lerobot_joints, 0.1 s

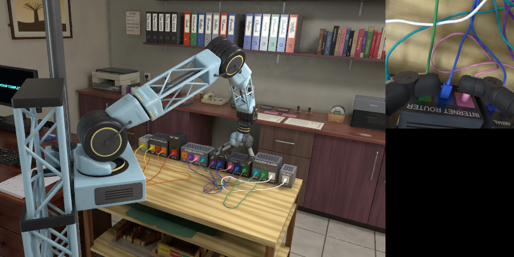R joints -7 58 30 83 -27 49 -103, 736 347 899, -8 6 -99, -83 56 10, 19, tips 0 -22 158, 30 124 157, 0 20 160, -30 124 157. Torso joints 585. Base. Camera -5 -985 1565, 33 89 -31, 94 -34 4
{"j1.pos": -6.9, "j2.pos": 58.1, "j3.pos": 29.5, "j4.pos": 83.4, "j5.pos": -26.7, "j6.pos": 48.5, "j7.pos": -103.0, "grip.pos": 13, "thumb_x.pos": 0.0, "thumb_y.pos": -22.5, "thumb_z.pos": 157.8, "index_x.pos": 30.3, "index_y.pos": 124.3, "index_z.pos": 156.9, "middle_x.pos": 0.0, "middle_y.pos": 20.1, "middle_z.pos": 160.1, "ring_x.pos": -30.3, "ring_y.pos": 124.2, "ring_z.pos": 156.8, "t1.pos": 585.5, "forward.pos": 0.0, "left.pos": 0.0, "turn_left.pos": 0.0}

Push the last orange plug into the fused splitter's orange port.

{"j1.pos": -6.5, "j2.pos": 55.3, "j3.pos": 31.9, "j4.pos": 90.1, "j5.pos": -29.7, "j6.pos": 47.5, "j7.pos": -109.2, "grip.pos": 13, "thumb_x.pos": 0.0, "thumb_y.pos": -22.6, "thumb_z.pos": 157.7, "index_x.pos": 30.3, "index_y.pos": 124.7, "index_z.pos": 156.6, "middle_x.pos": 0.0, "middle_y.pos": 20.1, "middle_z.pos": 160.0, "ring_x.pos": -30.3, "ring_y.pos": 124.5, "ring_z.pos": 156.5, "t1.pos": 585.4, "forward.pos": 0.1, "left.pos": 0.0, "turn_left.pos": 0.0}
